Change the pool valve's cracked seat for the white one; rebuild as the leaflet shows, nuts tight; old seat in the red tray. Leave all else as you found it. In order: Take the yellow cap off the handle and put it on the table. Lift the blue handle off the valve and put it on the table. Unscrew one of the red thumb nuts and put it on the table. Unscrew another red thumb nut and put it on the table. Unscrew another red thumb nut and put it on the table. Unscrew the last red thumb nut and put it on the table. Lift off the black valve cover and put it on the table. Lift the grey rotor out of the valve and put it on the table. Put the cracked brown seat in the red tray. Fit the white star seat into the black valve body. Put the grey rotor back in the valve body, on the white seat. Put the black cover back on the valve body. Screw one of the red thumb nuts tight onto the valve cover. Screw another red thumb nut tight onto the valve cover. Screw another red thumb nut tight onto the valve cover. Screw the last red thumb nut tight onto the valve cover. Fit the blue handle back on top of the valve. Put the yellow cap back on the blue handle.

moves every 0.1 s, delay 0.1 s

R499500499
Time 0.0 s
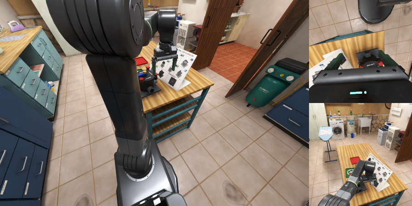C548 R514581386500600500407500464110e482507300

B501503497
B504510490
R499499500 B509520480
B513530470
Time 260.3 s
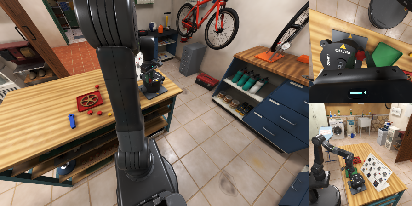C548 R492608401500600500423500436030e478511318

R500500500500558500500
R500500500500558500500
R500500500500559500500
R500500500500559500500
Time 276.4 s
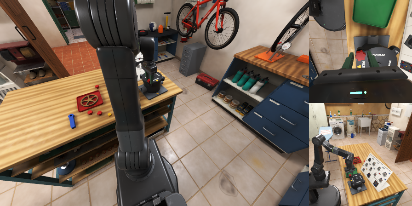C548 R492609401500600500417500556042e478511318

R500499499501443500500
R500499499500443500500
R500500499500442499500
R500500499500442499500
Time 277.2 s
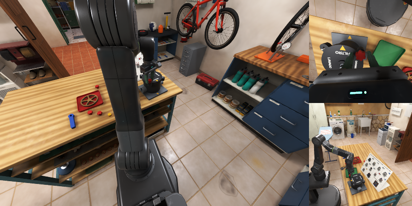C548 R492609401500600500449500414042e478511318

R500499499500442500500
R500499499500442500500
R500499499500442500500
R500499499501442500500
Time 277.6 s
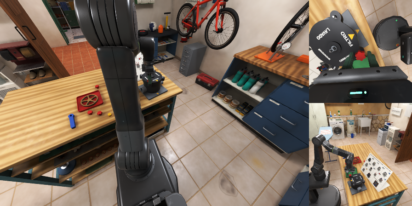C548 R492609401500600500544500410042e478511318

R500499499501442500500
R500500499500447500460
R499500500500467500460
R499499500500488500460
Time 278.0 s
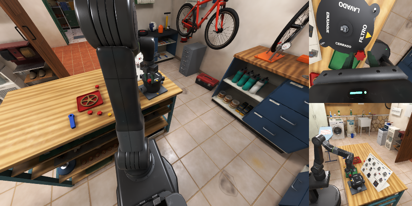C548 R492609401500600500588500452038e478511318

R500499499
R500499499500500500470
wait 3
R500499499500525500500
R500499499500549500500
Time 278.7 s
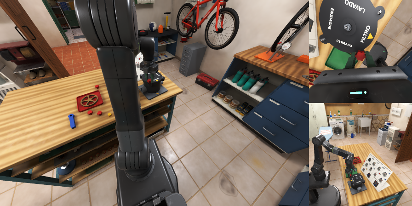C548 R492609401500600500586500449030e478511318

R499499499500557500500
R499499499500557500500
R499499499500558500500
R499499499500558500500
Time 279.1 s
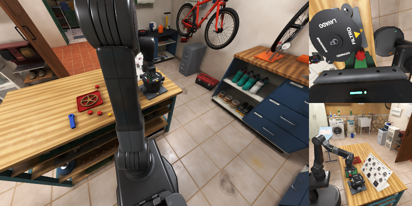C548 R492609401500600500518500402030e478511318

R499499499500558500500
R499499499500558500500
R499500500500557500500
R500500500500557500500
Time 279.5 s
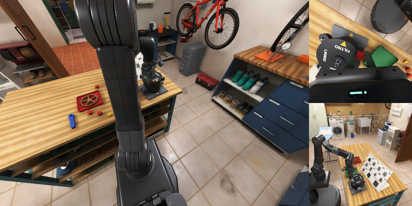C548 R492609401500600500428500431030e478511318

R500500500500558500500
R500500500500558500500
R500500500500558500500
R500500500500558500500
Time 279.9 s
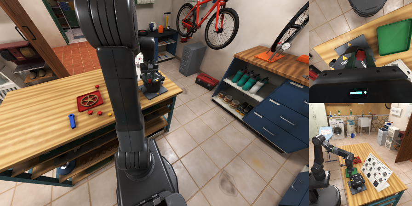C548 R492609401500600500401500511030e478511318

R500500500500558500500
R500500500500558500500
R500500500500558500500
R500500500500558500500
